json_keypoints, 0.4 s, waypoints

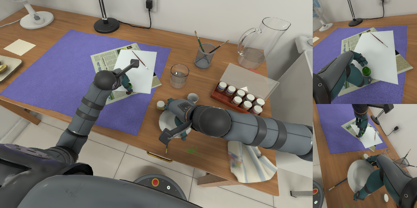R 340 29 818, 0 -1 -100, 74 67 -1, 96, tips 15 -18 120, 21 110 122, 4 110 124, -12 107 122, -28 103 103. L 465 276 782, 24 -24 -94, -70 -72 0, 43, tips 15 -18 125, 24 -76 125, 7 -76 126, -10 -40 66, -22 -39 59. Camera 119 23 1282, 50 17 -85, 32 -95 0
{"right": {"points": [340.6, 30.0, 938.4, 296.9, -9.3, 818.7, 383.3, 68.1, 818.0], "thumb": [15.0, -18.1, 120.1], "index": [21.1, 110.3, 122.1], "middle": [4.0, 110.0, 123.5], "ring": [-12.2, 106.8, 121.9], "little": [-27.8, 103.2, 102.9]}, "left": {"points": [436.4, 304.5, 894.7, 443.3, 253.3, 781.9, 487.3, 298.4, 781.7], "thumb": [14.8, -17.9, 124.8], "index": [23.9, -75.7, 125.5], "middle": [6.8, -76.2, 125.6], "ring": [-9.7, -39.9, 65.9], "little": [-21.6, -38.9, 59.2]}}

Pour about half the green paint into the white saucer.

{"right": {"points": [340.6, 30.0, 938.6, 296.9, -9.4, 819.0, 383.3, 68.0, 818.2], "thumb": [13.5, -11.0, 121.9], "index": [19.7, 103.1, 124.7], "middle": [4.3, 106.6, 123.6], "ring": [-11.1, 101.2, 123.0], "little": [-27.8, 103.3, 103.1]}, "left": {"points": [445.8, 313.0, 894.1, 437.8, 261.6, 781.4, 493.4, 291.8, 781.4], "thumb": [14.8, -18.0, 124.8], "middle": [6.7, -75.8, 125.7], "little": [-21.4, -38.9, 59.3]}}
